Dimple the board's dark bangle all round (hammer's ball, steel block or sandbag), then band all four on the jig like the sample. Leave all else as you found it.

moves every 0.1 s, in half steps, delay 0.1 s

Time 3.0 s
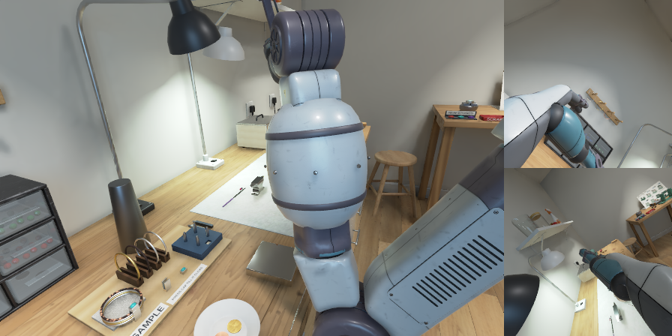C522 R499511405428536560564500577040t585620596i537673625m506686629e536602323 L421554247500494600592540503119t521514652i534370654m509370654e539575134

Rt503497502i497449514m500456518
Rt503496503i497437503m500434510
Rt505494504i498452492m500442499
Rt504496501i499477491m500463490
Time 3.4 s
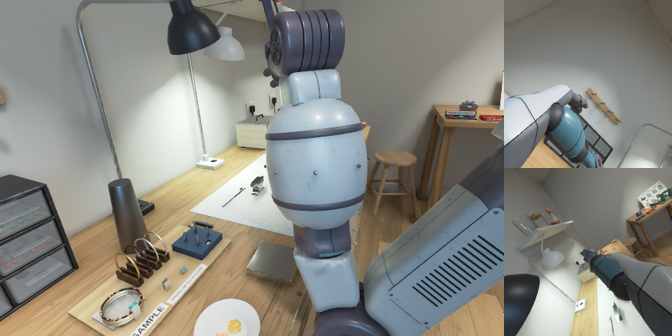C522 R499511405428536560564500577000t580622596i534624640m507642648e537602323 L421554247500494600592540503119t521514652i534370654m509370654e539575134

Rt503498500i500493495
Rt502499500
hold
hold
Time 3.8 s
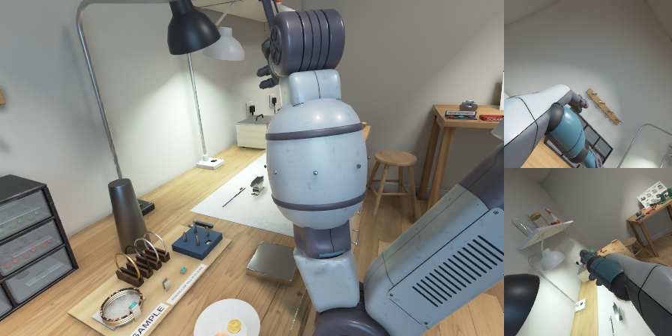C522 R499511405428536560564500577000t584618598i533601629m507606638e537602323 L421554247500494600592540503119t521514652i534370654m509370654e539575134

L499496503499500503500
L498492504496498505500
L495484508494496509500e493494500
L495478510493494511500e490492499
L495472515492492517500e487490501
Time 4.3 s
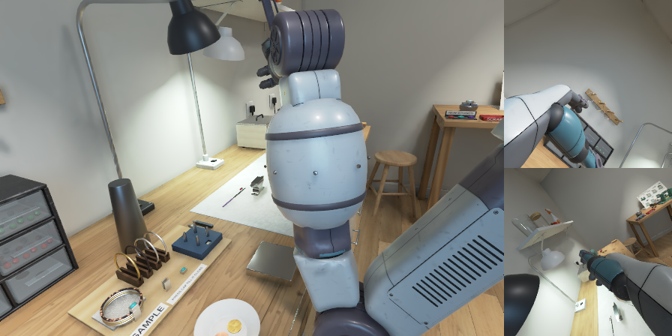C522 R499511405428536560564500577000t584618598i533601629m507606638e537602323 L421553248499496600591542503119t521514652i534370654m509370654e538575134

L493470516488490519500e486488500
L491464515485488521500e484486501
L488462515485486521500e483486499
L484462512483484522500e481484500
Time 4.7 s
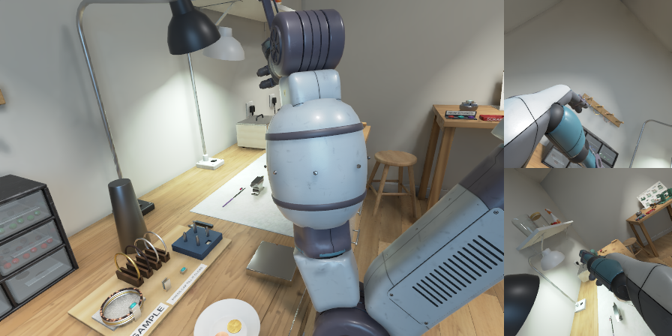C522 R499511405428536560564500577000t584618598i533601629m507606638e537602323 L419547251492503600584554505119t521514652i534370654m509370654e535572135

L483464511482482521500e482482497
L480466506481482519500e483480496
L477472500480480517500e487480494
L475478494478480514500e489478493
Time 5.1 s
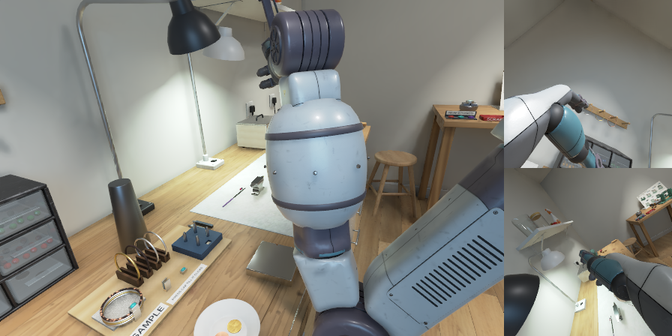C522 R499511405428536560564500577000t584618598i533601629m507606638e536602323 L415540253479513597574567507119t521514652i534370654m509370654e532569134

L475486490475478509500e491478489
L475494487473480505500e493476488
L481502488472482504500e494476487
L483506487469486503500e494476487
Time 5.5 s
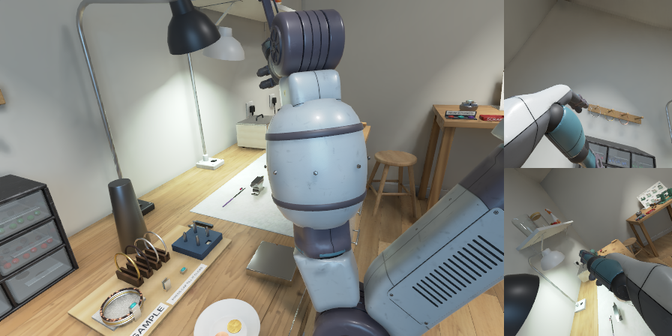C522 R499511405428536560564500577000t584618598i533601629m507606638e537602323 L409538251465527590568573505119t521514652i534370654m509370654e530564132

L491514489465490501500e496476486
L497518492460494499500e495474484
L506518494460498499500e495472484
L513522494461502498500e498474485
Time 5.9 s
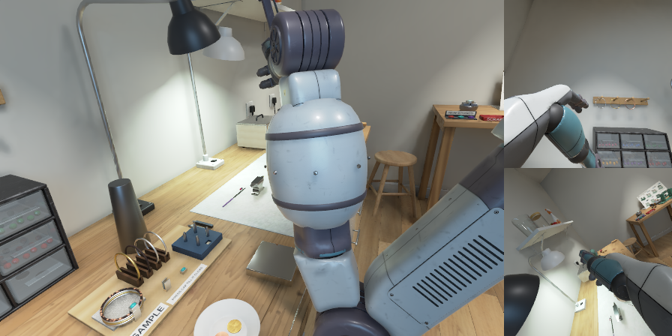C522 R499511405428536560564500577000t584618598i533601629m507606638e537602323 L406540249458546578567574493119t521514652i534370654m509370654e528559130

L519520497462506500500e498474485
L528520499462510500500e498472485
L532522499462514500500e498474485
L536518501465518501500e497474488
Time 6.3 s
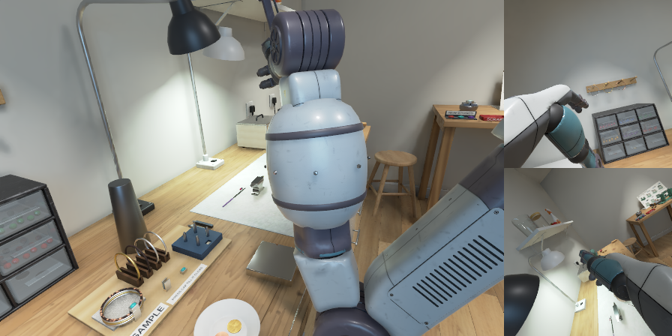C522 R499511405428536560564500577000t584618598i533601629m507606638e537602323 L410546248460565565567569472119t521514652i534370654m509370654e528555127

L539516502468520501500e497476488
L540514501472522501500e498478489
L540512501475522502500e498480489
L542508502478522502500e499482491
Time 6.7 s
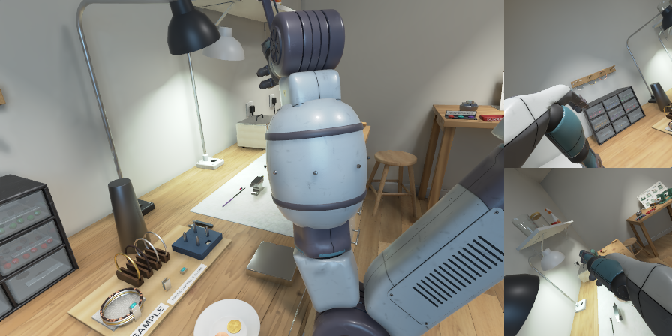C522 R499511405428536560564500577000t584618598i533601629m507606638e537602323 L418550247467578553561561449119t521514652i534370654m509370654e528550125

L539508502481522503500e498486494
L533504500482520502500
L529504501487518501500
L526502500489514502500
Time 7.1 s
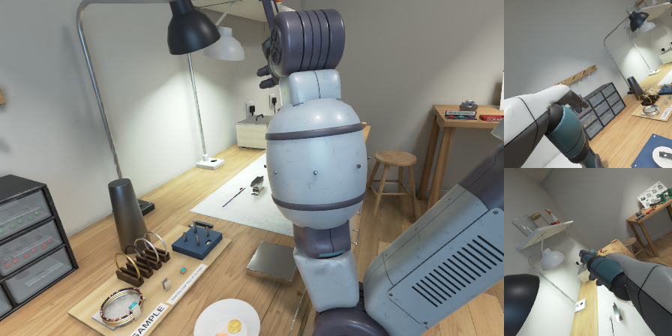C522 R499511405428536560564500577000t584618598i533601629m507606638e536602323 L426552247472584546550554432119t521514652i534370654m509370654e528547123

L521502499493512500500
L514500500496508500500
hold
hold
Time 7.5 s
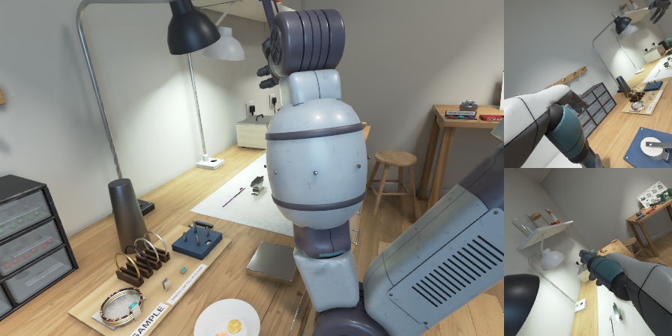C522 R499511405428536560564500577000t584618598i533601629m507606638e536602323 L431552247475586544544550426119t521514652i534370654m509370654e528546122

L500500500
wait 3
B500499500
B499498499
B498495498
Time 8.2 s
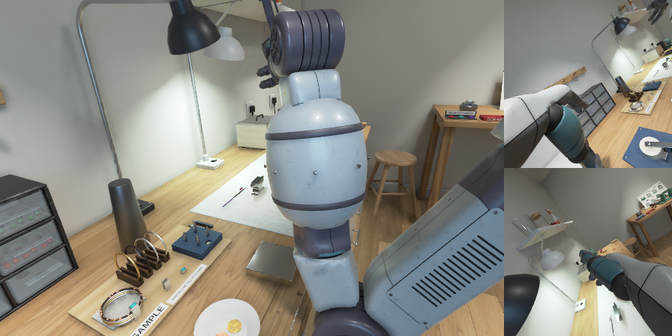C522 R499510405428536560564500577000t584618598i533601629m507606638e536602323 L431552247475586544544550425119t521514652i534370654m509370654e528546122

B497493497
B496490497
B495488496
B494486495
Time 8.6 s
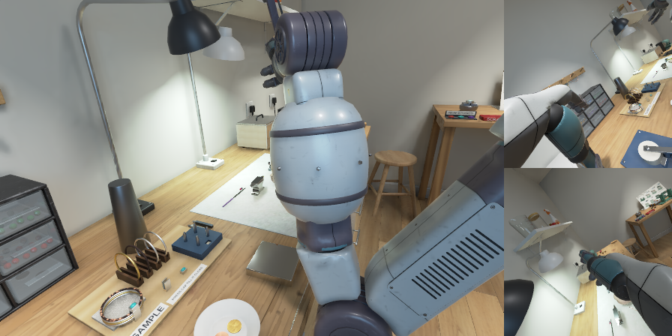C522 R501511409429536560565500576000t584618598i533601629m507606638e538602326 L432552251475586544543550425119t521514652i534370654m509370654e528546125

B493484494
B492481494
B491479493
B491477492
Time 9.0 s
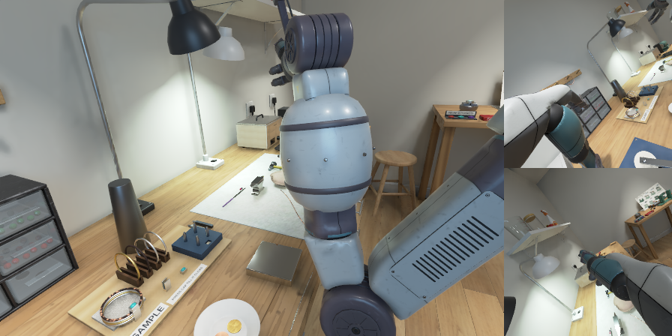C522 R507510417430536562566500575000t584618598i533601629m507606638e542602333 L436553261476586544542550424119t521514652i534370654m509370654e529546133

B490475491
B489473490
B488471490
B487470489
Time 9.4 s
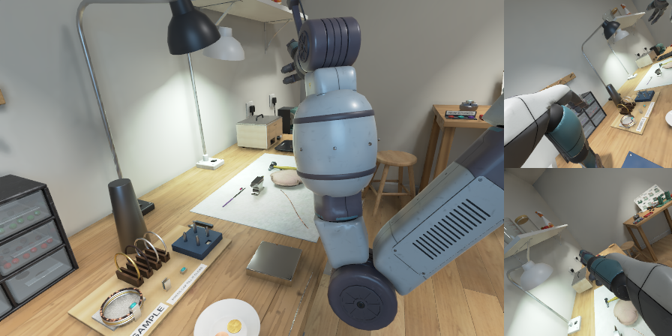C522 R516511430432536563568500573000t584618598i533601629m507606638e549602345 L441553275477586545540550423119t521514652i534370654m509370654e531546144

B486468489
B486466488
B485465488
B485464487
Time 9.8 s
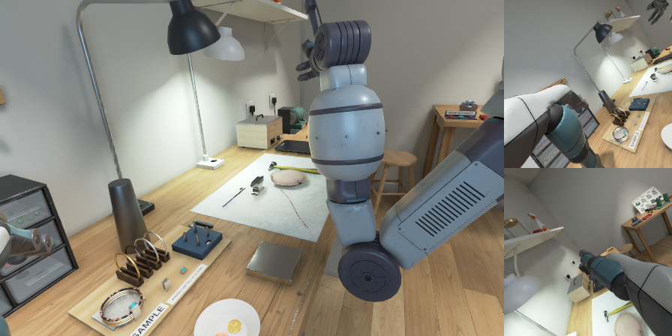C522 R528510446434536566570500571000t584618598i533601629m507606638e558602359 L448552294479586546537550422119t521514652i534370654m509370654e534546159

B484462486
B484461486
B483460486
B482459486
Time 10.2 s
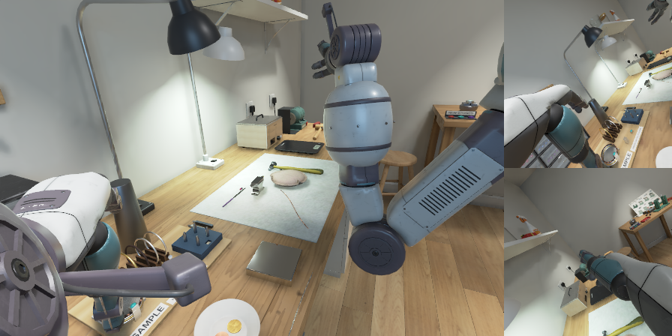C522 R543511464436536568573500569000t584618598i533601629m507606638e569602375 L457552315480586546534550421119t521514652i534370654m509370654e538546177

B482458485
B482458485
B482457485
B482457485
